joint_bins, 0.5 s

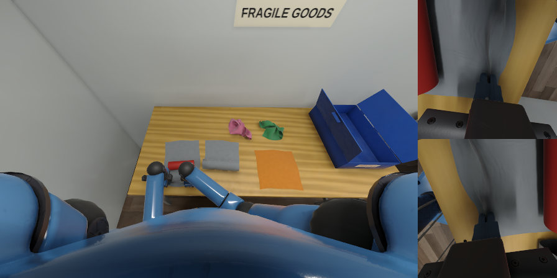R joints -53 8 84 0 -91 -37, 324 105 13, 0 0 -100, 100 -1 0, 2. L joints 7 -17 109 0 -92 -99, 325 248 13, 0 0 -100, -100 2 0, 3. Torso joints 755. Base. Head 0 58. Camera 98 -1 866, 53 0 -85, 0 -100 0

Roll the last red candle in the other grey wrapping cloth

129 128 141 124 116 119 0 129 129 140 128 117 137 0 128 128 128 128 128 128
